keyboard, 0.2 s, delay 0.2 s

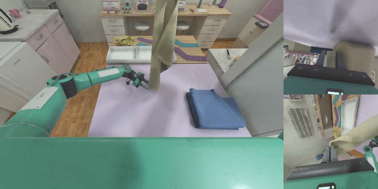R 113 82 507, -16 51 85, 9 86 -50, 3. L 55 607 478, 82 51 -26, 30 0 95, 36. Base. Head 0 56. Camera 1488, 0 83 55, 100 0 0

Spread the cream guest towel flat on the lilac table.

R> x3 L> d1 w4 x35
